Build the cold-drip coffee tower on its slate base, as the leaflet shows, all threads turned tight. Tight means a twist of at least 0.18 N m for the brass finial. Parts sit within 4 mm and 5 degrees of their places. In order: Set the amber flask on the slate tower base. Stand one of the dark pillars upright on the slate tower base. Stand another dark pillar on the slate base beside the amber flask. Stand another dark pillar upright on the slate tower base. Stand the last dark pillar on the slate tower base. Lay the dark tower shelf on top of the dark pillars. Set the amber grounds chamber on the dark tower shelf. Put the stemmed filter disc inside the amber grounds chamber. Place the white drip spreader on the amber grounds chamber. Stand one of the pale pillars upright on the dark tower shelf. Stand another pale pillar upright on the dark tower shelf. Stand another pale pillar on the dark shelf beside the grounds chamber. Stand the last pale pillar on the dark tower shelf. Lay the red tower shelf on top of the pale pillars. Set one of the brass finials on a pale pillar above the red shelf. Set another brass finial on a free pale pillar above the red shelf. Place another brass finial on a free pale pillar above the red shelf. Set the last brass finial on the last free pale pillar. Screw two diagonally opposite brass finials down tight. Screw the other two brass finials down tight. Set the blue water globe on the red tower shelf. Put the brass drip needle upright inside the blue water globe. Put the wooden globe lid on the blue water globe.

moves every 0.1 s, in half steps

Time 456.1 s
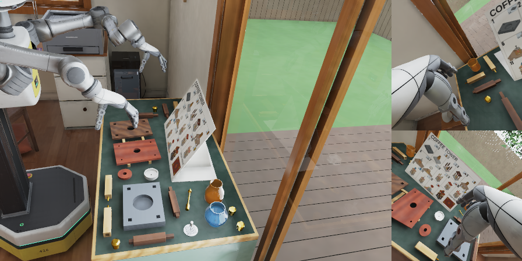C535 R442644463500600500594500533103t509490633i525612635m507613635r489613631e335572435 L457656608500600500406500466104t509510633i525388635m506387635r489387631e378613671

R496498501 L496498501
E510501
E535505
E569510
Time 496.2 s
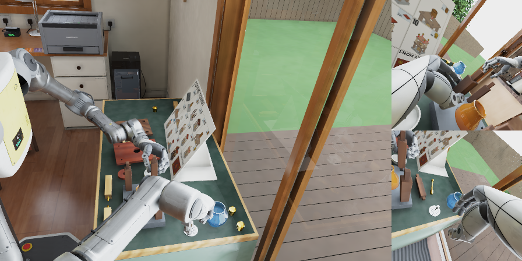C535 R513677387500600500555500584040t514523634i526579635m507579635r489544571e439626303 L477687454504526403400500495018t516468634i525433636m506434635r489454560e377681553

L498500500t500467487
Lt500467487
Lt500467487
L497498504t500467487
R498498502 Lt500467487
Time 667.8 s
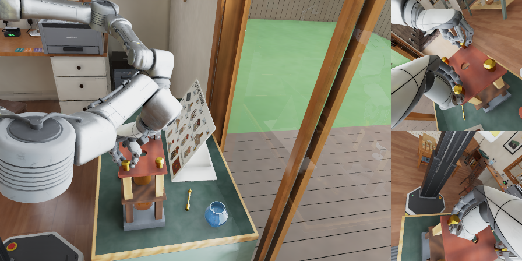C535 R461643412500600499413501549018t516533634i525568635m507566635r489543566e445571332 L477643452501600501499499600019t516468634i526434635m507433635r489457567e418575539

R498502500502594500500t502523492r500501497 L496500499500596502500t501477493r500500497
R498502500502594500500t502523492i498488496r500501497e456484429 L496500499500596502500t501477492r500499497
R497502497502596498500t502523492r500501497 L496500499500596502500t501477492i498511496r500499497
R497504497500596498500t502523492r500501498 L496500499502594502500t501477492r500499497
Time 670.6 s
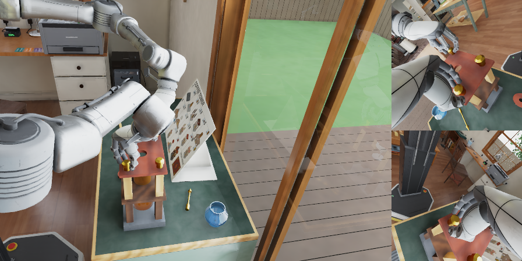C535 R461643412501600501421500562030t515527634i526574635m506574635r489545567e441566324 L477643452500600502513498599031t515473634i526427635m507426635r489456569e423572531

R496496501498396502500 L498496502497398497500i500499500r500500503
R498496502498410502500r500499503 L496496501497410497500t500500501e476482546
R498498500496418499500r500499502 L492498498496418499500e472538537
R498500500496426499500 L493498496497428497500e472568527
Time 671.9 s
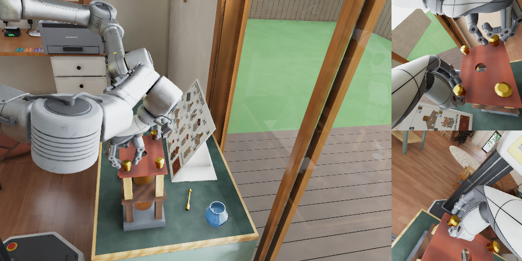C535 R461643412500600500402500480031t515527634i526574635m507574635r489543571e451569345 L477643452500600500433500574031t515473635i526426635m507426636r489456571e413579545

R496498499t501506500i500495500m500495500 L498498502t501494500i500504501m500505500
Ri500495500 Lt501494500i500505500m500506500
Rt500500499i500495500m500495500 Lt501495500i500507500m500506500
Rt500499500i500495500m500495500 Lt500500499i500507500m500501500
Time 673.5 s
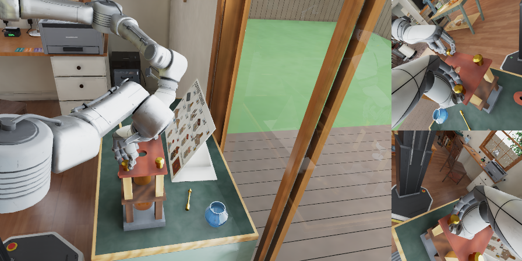C535 R461643412500600499438501579018t516533634i526568635m507567635r489544562e440566322 L477643452501600499537500593018t516466634i526432635m506433635r489455562e424574529

R497502497500596498500t502525491 L496502499502596500500t502475491
R497504497502594498500t502525491r500502499 L496502499502594500500t502475491r500499499e536498377
R494502501502590498500t502525491e457524454 L496502501504592501500t502475491
R491502502502578500500t502525491 L496502501504580501500t502475491
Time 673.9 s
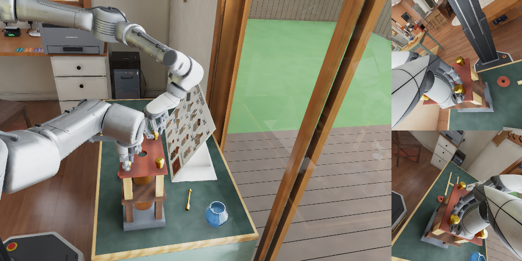C535 R461643411500600498500502600018t516533634i526568635m507567635r489546561e431565310 L477643452501600499587500549018t516466634i526432635m506432635r489454560e430574507

R493502503502564498500t502525491 L496502501504566501500t502475491
R495502503502546498500t502525492 L495502503502546500500t502475491
R495500503500530498500t502525492 L495502503502528500500t502475491
R497502503500514498500t501525491 L495502505502514498500t502475491
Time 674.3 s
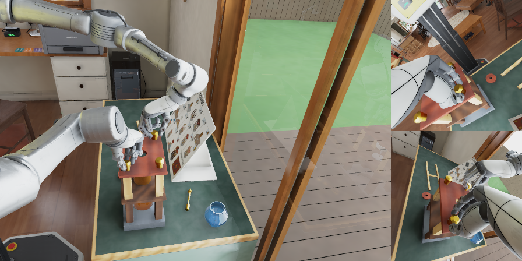C535 R461643411500600500535500594018t516533634i526568635m507567635r489547560e425573306 L477643452500600499599500516018t516466634i526432635m506432635r489454560e431574496

Rt501524491 Lt502475491
Rt501525491 Lt502475491
Rt501524491 L495502503502500500500t501475491
R496500501t501524491 Lt501475491
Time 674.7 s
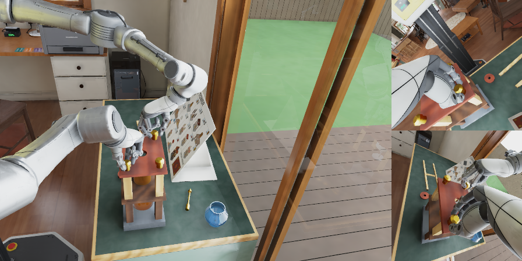C535 R461643411500600500537500593018t516533634i526568635m507567635r489547560e425574306 L477643452500600499599500514018t516466634i526432635m506432635r489454560e431574496

Rt501524491 L496498501500500500500t501475491
Rt501524491 Lt501475491
Rt501524491 Lt501475491
Rt501524491 Lt501475491
Rt501524491 Lt501475491
Rt500513497i499493498m500494498 L495500503t500487496i499507498m500506498
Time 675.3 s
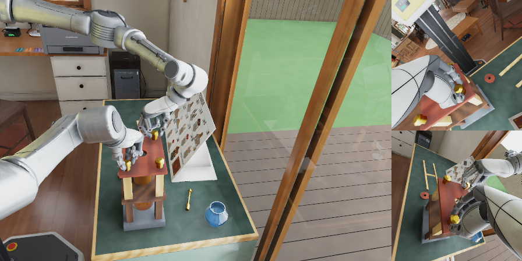C535 R461643411500600500537500593018t516533634i526568635m507567635r489547560e425574306 L477643452500600499599500514018t516466634i526432635m506432635r489454560e431574496

R497500503t500500501i500499500m500499500 L495502503502498500500t500499500i500501500m500501500
R497498503500498500500t500499500i500501500m500501500 Lt500501500i500499500m500499500
R497498503500496500500 L496498501500496500500
R497498503500488500500t500500499i500501500m500501500 L498496502500488500500t500500499i500499500m500499500
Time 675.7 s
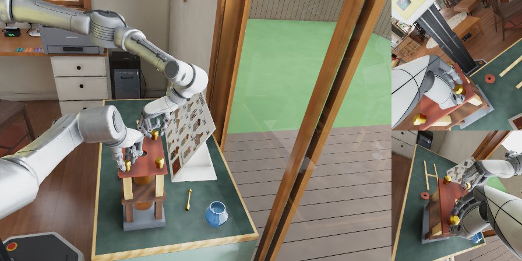C535 R461643412500600500535500594022t515531634i526570635m507569635r489547560e425574306 L477643452500600500599500516022t515469634i526430636m506431635r489454560e431574496

R497496503500472500500i500502500m500501500 L498496502500472500500i500498500m500499500
R498496502498452500500t500497500i500505500m500505500 L495496503500452500500t499504500i500495500m500495500r500500501
R498498502498430500500t499496500i500504500m500505500 L493498503498430500500i499495500r500502505e492506568
R500498502498414500500t500497500i500502500e549458549 L495498505498414498500i499498500r500501506
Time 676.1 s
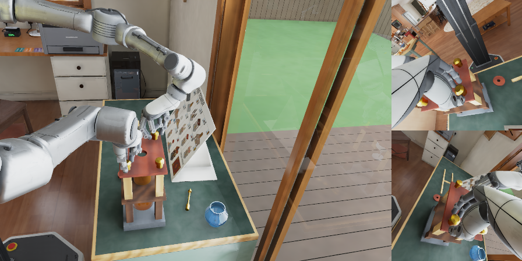C535 R461643411501600500496500600030t515528634i526574635m507574635r489547560e430565310 L477643451500600501585500553031t515472634i526425636m506426635r489455563e430574505

R499496504500406500500r500498505 L497498505498404500500m501499500r500501506
R495494505500402502500i499500500 L497498503498400500500i500501500r500501506
R495494505500400502500r500499506 L498496502498400500500e467496597
R495496503500400502500r500499506 L496496501498402500500r500501503
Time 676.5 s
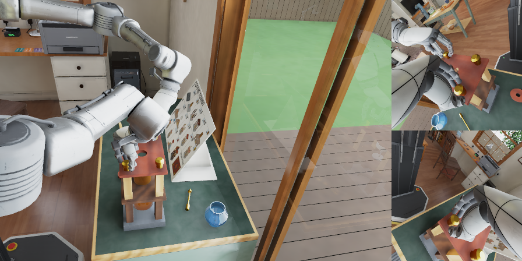C535 R461643412501600501433500574031t515527634i525574635m507574635r489545567e439565321 L477643452500600502530498595031t515473634i525426636m507426635r489456570e424574527

R496496501498400502500r500499505 L495498503498400498500
R496498501498404502500e548516590 L495500503498402498500
R497498503496410499500 L496498501497410497500
R498498502496416499500r500500501 L492496498497418497500e469540538
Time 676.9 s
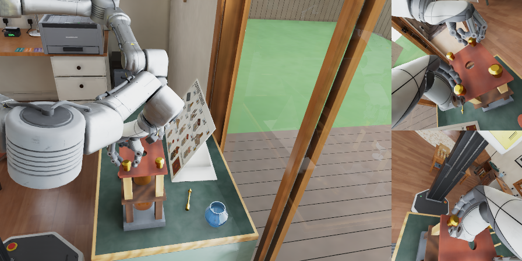C535 R461643412500600501401500516031t515527634i525574635m507574635r489544571e448568336 L477643452499600502465498594031t515473634i525426636m507426635r489457571e418568541

R498498500496426499500 L493498496497428497500e466588527
R498498500498438500500 L496500499498436498500e473586511
R498498500498462500500 L500498500498460498500
R498500500498484500500
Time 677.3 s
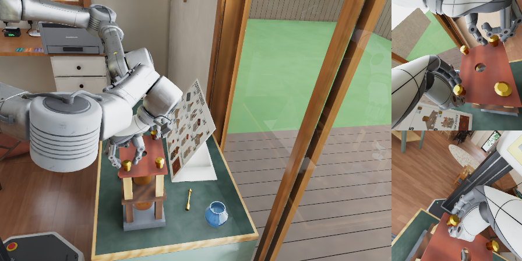C535 R461643412500600501402500480031t515527634i525574635m507574635r489544571e451569345 L477643452500600500433500574031t515473634i525426636m507426635r489457571e413582545

R498500498
hold
hold
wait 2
R496498499
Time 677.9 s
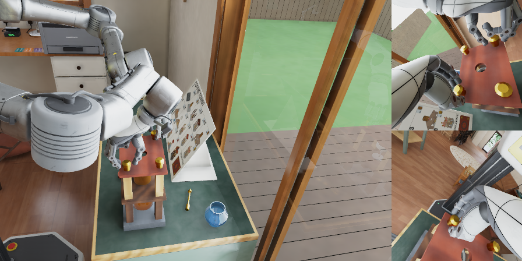C535 R461643412500600500402500479031t515527634i525574635m507574635r489544571e452569345 L477643452500600500433500574031t515473634i525426636m507426635r489457571e412582545

hold
hold
hold
Rt500502500i500497500m500497500 L496496499t501497500i500504500m500503500
Rt501504500i500495500m500495500 Lt501495500i500506500m500505500
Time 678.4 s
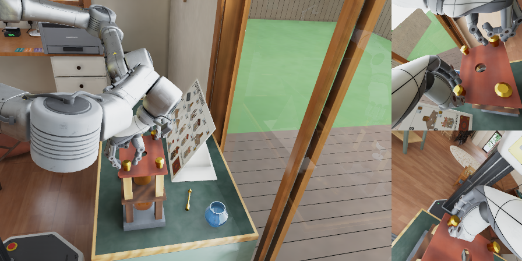C535 R461643412500600500402500479028t515528634i525573635m507573635r489544571e451569345 L477643452500600500433500574028t515472634i525428636m507427635r489457571e412582545

R498498502i500495500m500495500 Lt501495500i500506500m500505500
Rt501504500i500495500m500495500 Lt501495500i500506500m500505500
Rt500499500i500495500m500495500 Lt500501500i500506500m500505500
Ri500499500m500499500 Lt500494499i500503499m500502499
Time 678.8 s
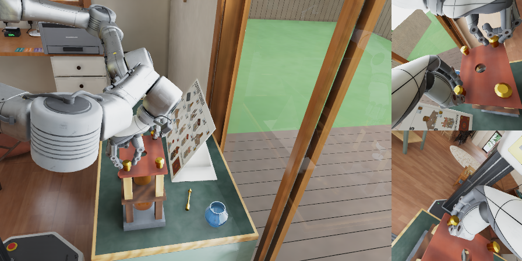C535 R461643412500600500402500479022t515529634i526568636m507567636r489544571e451569345 L477642452500600500433500574022t515471635i526434636m507432636r489457571e412582545

R498500500500502500500t501510497i499496498m500497498r500500499 L498500500500502500500t502484495i499506497m499506497r500499497
R498502500500508500500t502521494i499492497m499493496r500500497 L498502502500508500500t503473491i498509496m499509495r500500497
R498502500500524500500t503527491i498488496m499489495 L498504502500526500500t503474491i498512496m499511495r500500497
R496502499500544500500t502524492r500500497 L498504502500544500500t502475491i498513496m500512495r500500497
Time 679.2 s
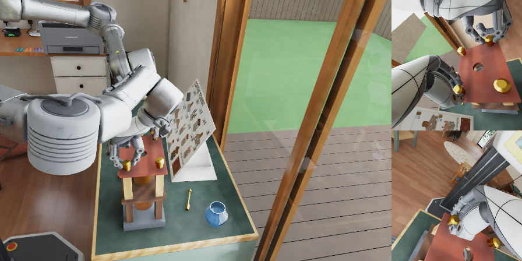C535 R461643412500600500400500491018t516532633i526568635m506567634r489544569e451569344 L477643452500600500443500582018t516467634i526433635m506432635r489456568e413580545

R498502500500566500500t502523492i498487496r500500497e484502460 L498504502502566500500t502475491r500500497
R498502500500582500500t502523492r500500497 L500504502502580500500t502475492r500500497e530466465
R498502498502590500500t502523492r500500497 L500504500500590500500t502475491r500499497
R498502498502592500500t502523492r500501497e464492429 L498504500500594502500t502475491r500499497
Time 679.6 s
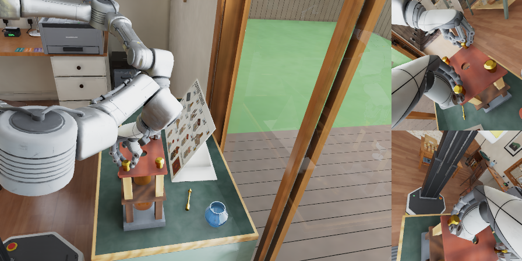C535 R461643412500600499412500547018t516533633i526567635m506567634r489544565e446568333 L477643452501600500497500600018t516467634i526434635m507432635r489456564e418573540

R498502500502594500500t502523492r500501497 L496504499500596502500t502475491r500499497
R498502500502596500500t502523492r500501497 L496504499500596502500t502475491
R498502500500596498500t502523492 L496504499502596502500t502475491r500499498
R496502499500594498500t502523492r500501498 L496502499502596500500t502475491e539496386
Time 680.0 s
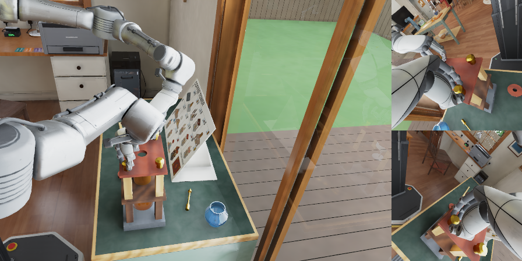C535 R461643412500600498461502592018t516533633i526567635m506567634r489545561e437565318 L477643452501600499561500580018t516467634i526434635m507432635r489455561e425577523

R496504499502592498500t501523492 L496502499502594500500t502475491r500498499
R496502501502590498500t501523492r499501499e455526452 L496504499502592500500t502475491
R493502503502578498500t501523492 L496504499502580500500t502475491
R493502503502564498500t501523492 L496502501502564500500t502475491
